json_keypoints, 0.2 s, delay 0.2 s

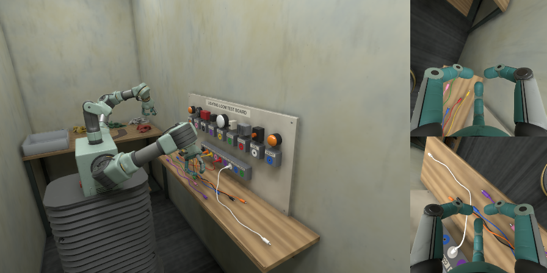R 447 -271 112, 4 -59 -81, -5 80 -59, 23, tips 0 -19 133, 17 9 133, -17 9 132. L 435 484 283, 29 51 -81, 40 71 58, 22, tips 0 19 133, 16 -10 133, -17 -9 133. Base. Camera 4 -1182 640, 44 84 -31, 88 -48 -4
{"right": {"points": [442.2, -200.3, 209.1, 448.5, -288.3, 125.0, 446.2, -254.1, 99.8], "thumb": [0.0, -19.3, 132.7], "index": [16.9, 9.4, 132.7], "middle": [-16.7, 9.4, 132.4]}, "left": {"points": [400.4, 423.6, 380.1, 443.5, 499.3, 295.0, 426.8, 469.4, 270.4], "thumb": [0.0, 19.3, 132.9], "index": [16.1, -9.6, 132.9], "middle": [-16.8, -9.3, 132.6]}, "base": [0.0, 0.0, 0.000]}

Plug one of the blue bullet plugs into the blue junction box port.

{"right": {"points": [455.0, -202.9, 130.0, 461.2, -290.4, 45.3, 458.9, -255.8, 20.2], "thumb": [0.0, -19.5, 132.3], "index": [16.9, 10.2, 132.8], "middle": [-16.6, 9.2, 132.4]}, "left": {"points": [400.8, 423.1, 380.2, 443.9, 498.7, 295.0, 427.2, 468.9, 270.5], "thumb": [0.0, 19.2, 132.9], "index": [16.0, -9.6, 133.0], "middle": [-16.6, -9.7, 132.7]}}
